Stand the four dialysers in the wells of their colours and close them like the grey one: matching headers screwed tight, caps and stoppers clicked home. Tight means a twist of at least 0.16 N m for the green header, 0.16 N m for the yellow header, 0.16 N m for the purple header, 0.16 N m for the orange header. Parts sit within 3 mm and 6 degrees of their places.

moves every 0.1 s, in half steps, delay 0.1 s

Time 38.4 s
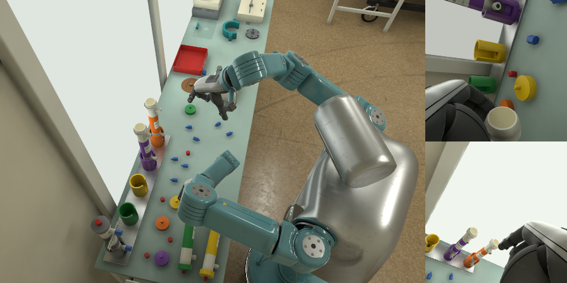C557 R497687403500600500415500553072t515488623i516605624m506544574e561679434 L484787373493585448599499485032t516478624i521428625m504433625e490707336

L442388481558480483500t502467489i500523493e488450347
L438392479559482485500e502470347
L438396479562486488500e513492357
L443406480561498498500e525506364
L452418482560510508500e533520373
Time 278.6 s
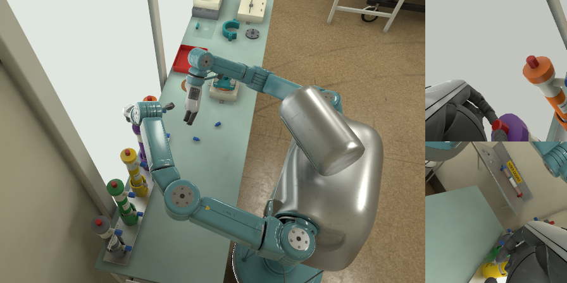C557 R481746440477597503489500401015t517526606i518568608m506544574e549736480 L437739425499600505574504433004t519467606i518440608m506455563e481704339

hold
L498520501
L498514501
L500506500
L500500500t501481489i504519487
L500498500t500493497i501507497
Lt500501500i500499500
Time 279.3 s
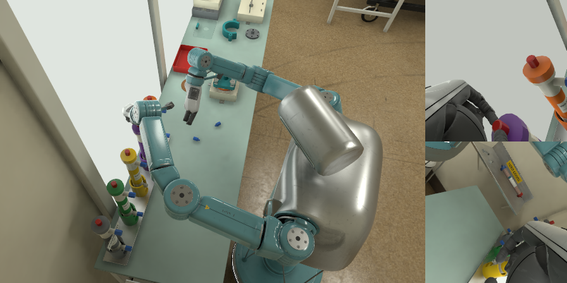C557 R481747441477597502489500401015t517526606i517568608m506544574e549736480 L437739425500600504574503433004t519467607i518441608m506455563e481704340

hold
L500494500t501502500i500498500
L500476500t500503500i500498499
L502456499t499506500i499494499m500501502
L506456494498498501500t499505499i499494499m500501505
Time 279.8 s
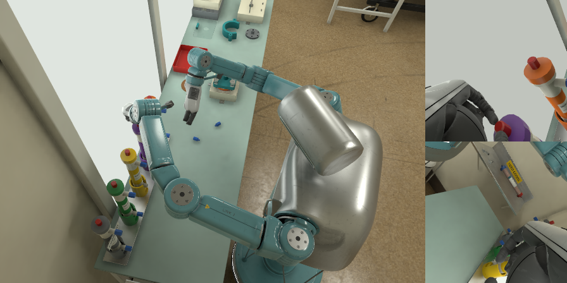C557 R481746441477597502489500401015t517526606i518568608m506544574e549736480 L437736425500600504574503433008t519470607i518438608m506455563e481701341

L512470485497498502500t499501500i500498500m500500506
L528492462493496504500t499501500i500498500m500500506
L543512438491494508500i500499500m500500506e480490427
L558532418486490512500m500501505e482488416
L568548407482488512500
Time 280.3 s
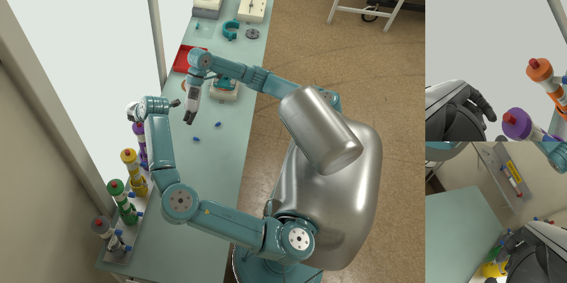C557 R481746441477597502489500401015t517526606i518568608m506544574e549736480 L443732417495600499576503435014t517474607i517433608m506456571e479698332

L567566410477486513500
L560582417474486515500
L556594425472484516500
L555600430472484516500
L552606434473484513500e497532521
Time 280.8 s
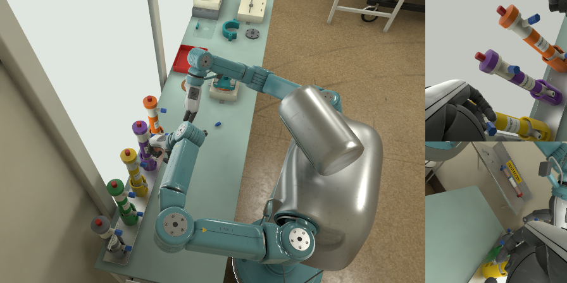C557 R481746441477597502489500401015t517526606i518568608m506544574e549736480 L459750394483596478583502445015t517474607i517432608m506456574e477700318

L549608436472484512500e498538530
L547608437473484510500e500548536
L547608440476486511500e504540545
L543608442478488510500e505544544
L538602446481490508500e509558535
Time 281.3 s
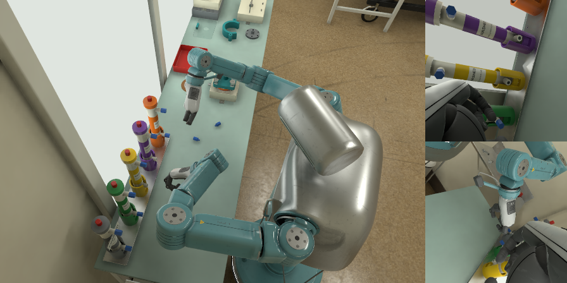C557 R481746441477597502489500401015t517526606i518568608m506544574e548736480 L473781374476584451591501458015t517474607i517432608m506456574e477713328

L533586456488494503500e508558519
L524564467494496502500
L512534482
L504510495
hold
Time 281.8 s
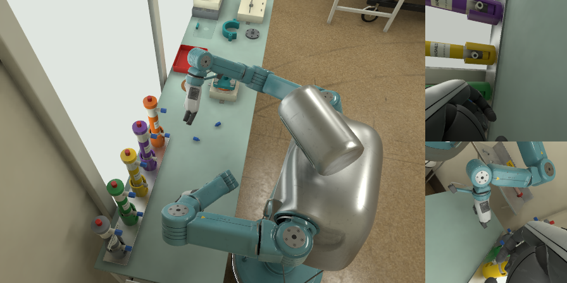C557 R481747441477597502489500401015t517526606i518568608m506544574e549736480 L480798365476579443593501462015t517474607i517432608m506456574e478723331

L500500500
B500499499
B502495492
B507486480
B511476466
B514466454
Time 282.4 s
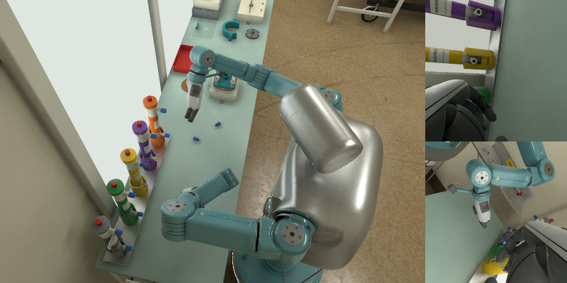C557 R483746446477597504486500401015t517526606i518568608m506544574e552736484 L480798370475579445591501460015t517474607i517432608m506456574e477723337

B517459443
B519453436
B520450431
B520449429
B520450430
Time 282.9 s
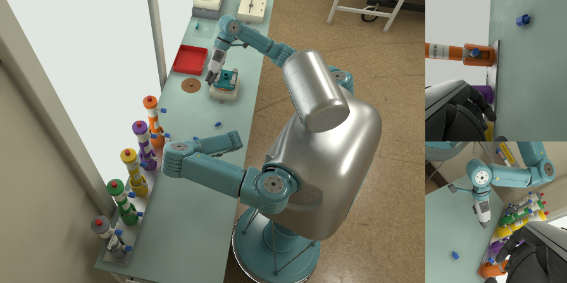C557 R506747494478597508464500407015t517526606i517568608m506544574e581736515 L486798421463579451580500440015t517474607i517432608m506456574e476723388

B519453435
B517458442
B514465452
L501500497500500500500 B510474463
L498500497 B507484476
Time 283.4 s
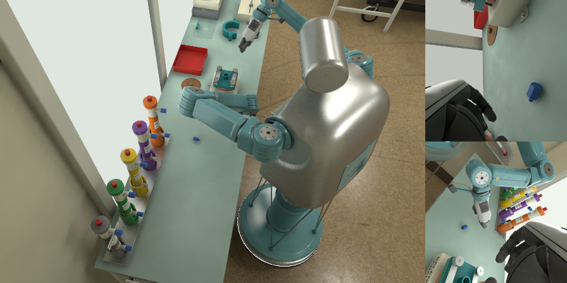C557 R542747538481597513443499418015t517526606i517568608m506544574e620736540 L505798472452579461564500423015t517474607i517432608m506456574e487723442

L498500497 B503494490
hold
hold
hold
hold
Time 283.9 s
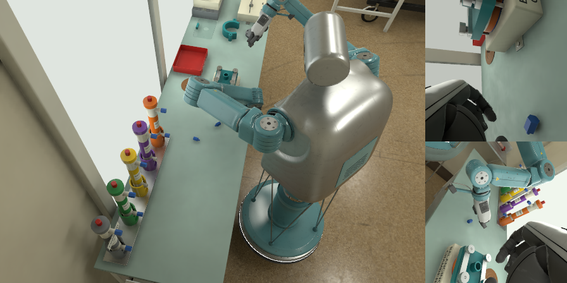C557 R549746544481597514439500420015t517526606i517568608m506544574e627736543 L509798479451579463560500420015t517474607i517432608m506456574e490723451

hold
hold
L501516497
L501534497
L501546497
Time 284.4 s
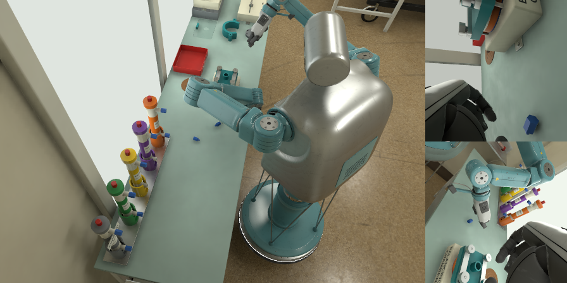C557 R549746544481597514439500420015t517526606i517568608m506544574e627736543 L509799479451579463560500420015t517474607i517432608m506456574e490724451

L502550499
L502544499
L502532499t500497500i500503500
L500518500t500495500i500505500
L500508500
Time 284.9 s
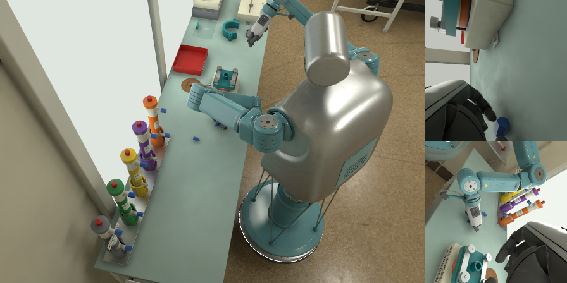C557 R549746544482597514439500420015t517526606i517568608m506544574e627736544 L509811479451579463560500420014t517474607i517433608m506456574e493732451

L500502500t500497500i500505500
Li500505500
Lt501498500i501505500
Lt501499498i501503498
Lt501491495i502509494m500500498
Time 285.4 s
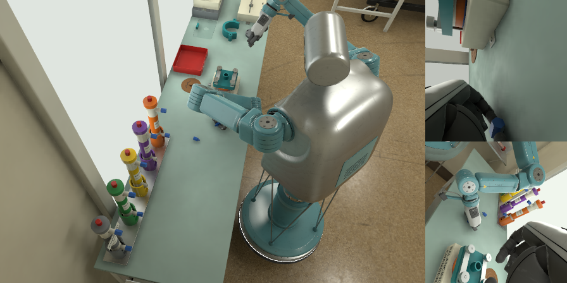C557 R549746544481597514439500420015t517526606i517568608m506544574e627736544 L509812479451579463560500420006t517469607i518439608m506456574e493733451

Lt501484491i503515490m500500497
Lt501487494i502512494m500500497
Lt500491496i501509496m500500497
L494490492t501494498i501507497m500500497e494486499
L485472481499500498500m500500497
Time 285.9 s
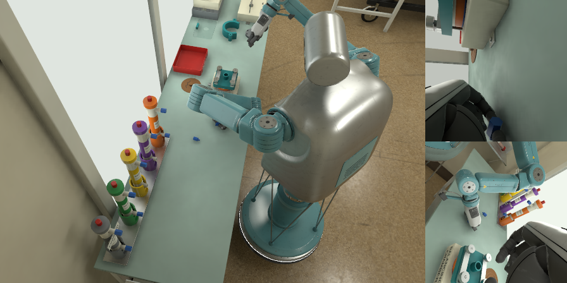C557 R549746544481597514439500420015t517526606i517568608m506544574e627736544 L509812479451579463560500420003t518467605i518441607m506456570e493733451

L464462459498510497500m500500497
L439462430496524493500
L423468409491536489500t500492496i501509496m500500497
L418474401487544487500t500490495i502511495m500500497e415434343
L424482407484546487500t501487493i503513493e433440319
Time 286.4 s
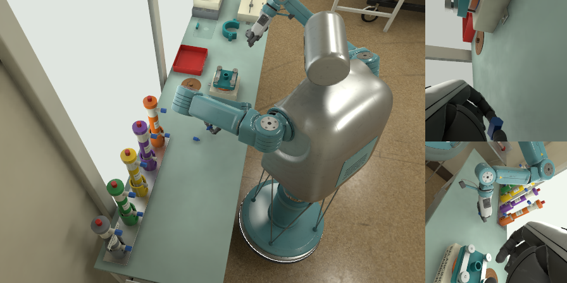C557 R549747544481597514439500420015t517526606i517568608m506544574e627736543 L497803465449580469546495412003t519467606i518441607m506456566e478720436

L436488418485542488500t501486492i503515491m500499498e461466303
L443492428486538490500t502484491i501516490e490496286
L442494430486538493500t503484491i498516489e522514279
L438494431487538494500e555526293
L436494429485536496500
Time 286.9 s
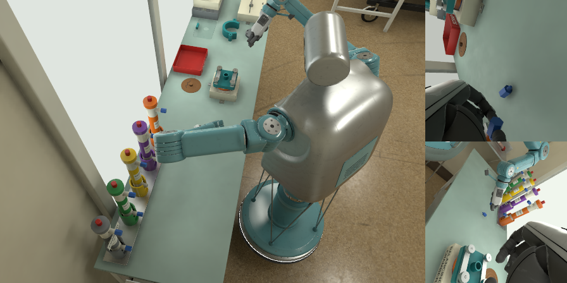C557 R549747544481597514439500420015t517526606i517568608m506544574e627736544 L478800442447582479504478403002t519466605i518442607m506455563e475715370

L432492430486536497500e584534355
Re500500500 L419492429486538497500e576514397
L413494433487532499500e547492440
L421494457492520503500e518488476
L445494482497510502500e501492497
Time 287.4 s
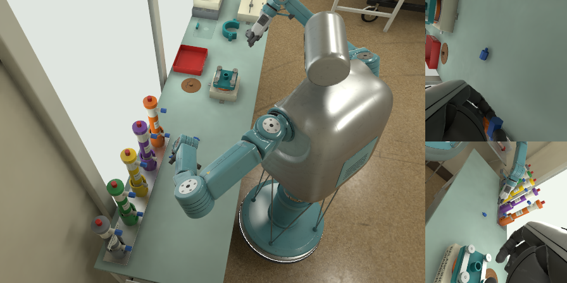C557 R549746544481597514439500420015t517526606i518568608m506544574e627736543 L460798425444582486475468409002t519466605i518442607m506455563e490718348

L474498493
Lt500487493i503515491
L500500500t500491496i502511494m500499498
Lt499495498i501508496
L498502501499502498500m500500499
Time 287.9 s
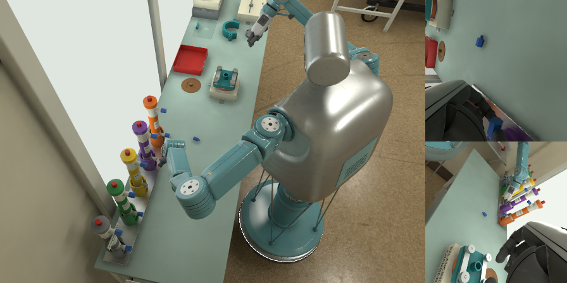C557 R549746544481597514439500420015t517526606i517568608m506544574e627736543 L452797423443581488472467410003t519466606i518441608m506455562e490717347

L491502501498504497500m500500501
L482502502498506494500
L477500505
L477500505
hold
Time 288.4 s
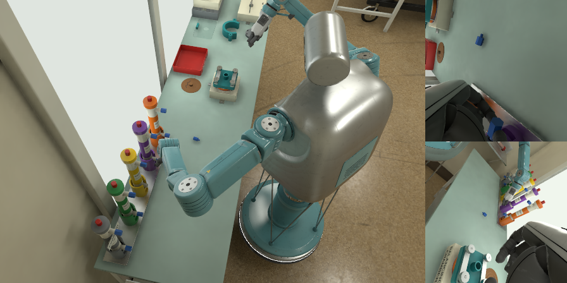C557 R549746544481597514439500420015t517526606i517568608m506544574e627736543 L449798423445583489468467411004t518467606i518441608m506454562e488716349

L496500501
Lt500492496i502510495
Lt500490494i502511493
Lt501485492i503515490
Lt501481489i504519487
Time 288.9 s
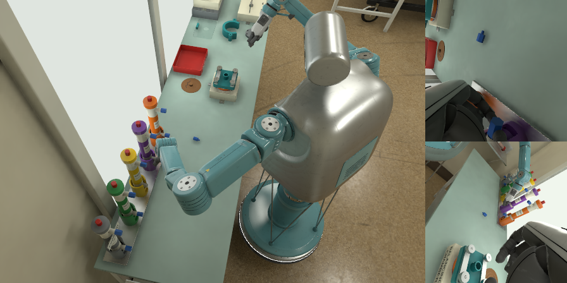C557 R549746544481597514439500420015t517526606i517568608m506544574e627736543 L447797424445583489468467412003t518466606i518441607m506454562e487716350

L500502500t501485493i503515491
L500502500t500496498i500505498
L498500501t500501500i499499500
Lt500502500
L497502499t500503500i500498500
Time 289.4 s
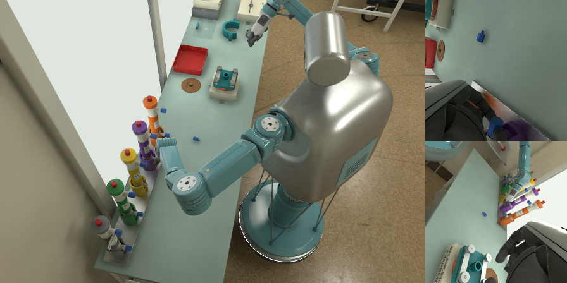C557 R549746544481597514439500420015t517526606i517568608m506544574e627736543 L447797424445583489468467411005t519467606i518440608m506454562e487716350

Lt500503500i500498500
Lt499506500i499493499m500501502
Li499494500m500501506
L503500501t499502501
L513498498m500500506
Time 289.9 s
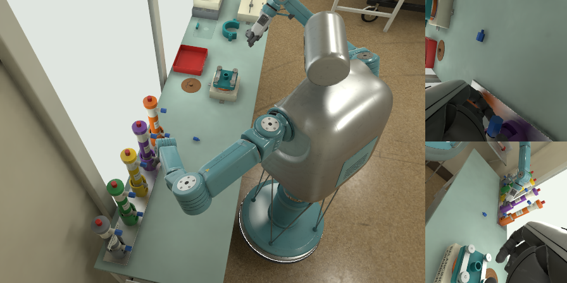C557 R549746544481597514439500420015t517526606i517568608m506544574e627736543 L447798424445583489468467411013t518473606i517434607m506455565e487716350

L526498495m500500505
L529498493m500501505
L524498493t500496500i501503500m500501504
L514498496t500495500i501505500
hold
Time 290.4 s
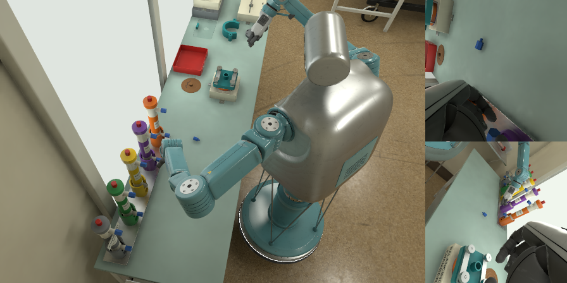C557 R549746544481597514439500420015t517526606i517568608m506544574e627736543 L453797422445583489468467411012t518472607i517433608m506456573e490716347

Li500505500
L498500501i500505500
Lt500499500i500505500
Lt500498500i501505500
Lt500497500i501505500
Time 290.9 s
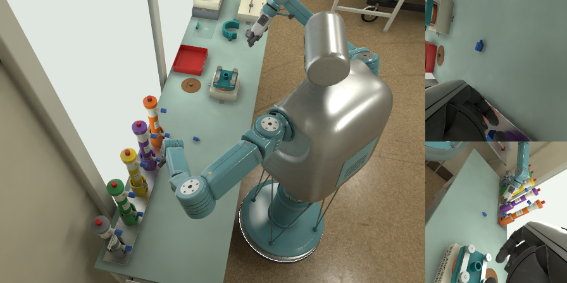C557 R549746544481597514439500420015t517526606i517568608m506544574e627736543 L453797422445583489468467411003t518467607i518442608m506457574e490716347

Lt500496500i501505500
L496500501i500505500
L489498502t500497500
L489490502t500497500
L489482502t499497500
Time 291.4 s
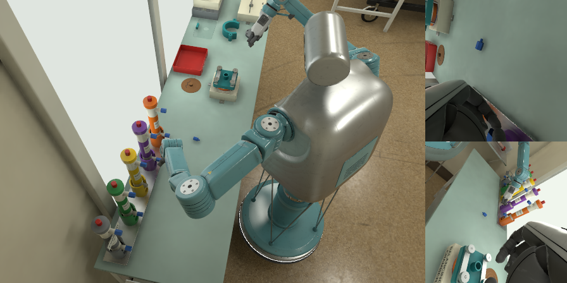C557 R549746544481597514439500420015t517526606i517568608m506544574e627736543 L452797423445583489468467411000t518463607i519448608m507457574e490716347

L488488503t499496500
L486496504t499496499
L485502503t500494496i501506496m500500499
L482502505t501485490i503515490m500500497
L480502506t502478483i505521483
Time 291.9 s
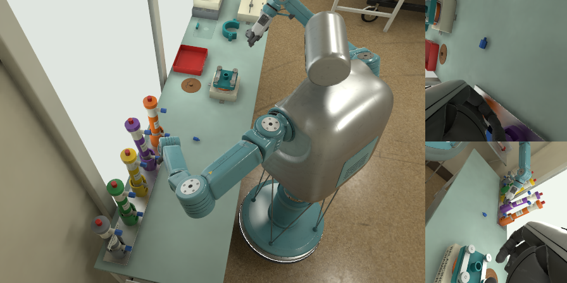C557 R549746544481597514439500420015t517526606i517568608m506544574e627736543 L450795423446583489467467412000t519460606i519449607m507457574e489716348

L477502505t503476482i505521483m500500497
L477502505m500500497
Lm500500497
Lm500500497
Lm500500497
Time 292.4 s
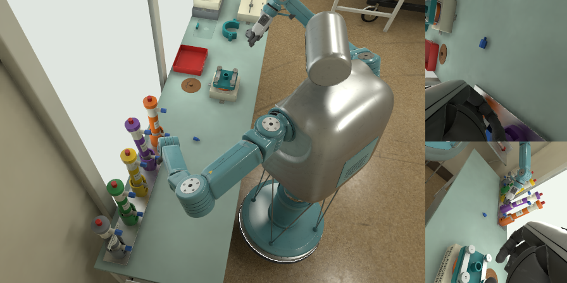C557 R550746544481597514439500420015t517526606i517568608m506544574e627736543 L450795423446583489467467412000t520460606i520450606m507457569e489716348

L479504504t502477483
L486506504t501485491i503511491m500500501
L494510502t498502498i499494499m500499504
L503514501t498512500i498483501m500500504
L516514499i498483502
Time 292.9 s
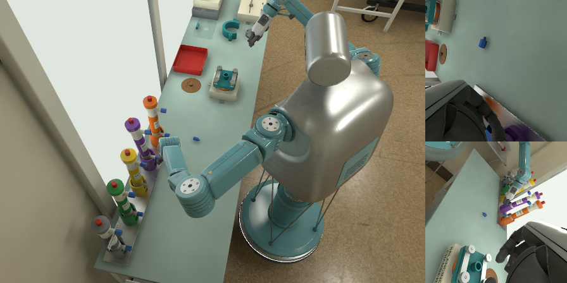C557 R549746544481597514439500420015t517526606i517568608m506544574e627736543 L450795423445583489468467411000t519460604i519448605m507456569e489716348

L536498496t498514503i498488502m500500502
L549482494500494500500t499506502m499500504
L547480498503476501500e517508482
L540488507504458499500e502514496
L537494519506442501500m500500501e479508523
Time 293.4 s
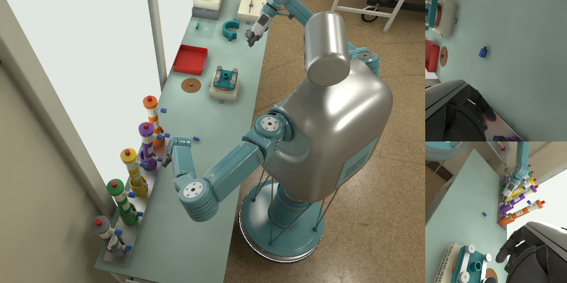C557 R549746544481597514439500420015t517526606i517568608m506544574e627736544 L459794422446583485475467409014t517474607i517433607m506457574e492716345

L534498533507432503500e450498555
L529500541511422505500
L526500543510416508500
L524502539507414507500
L521502539506414508500
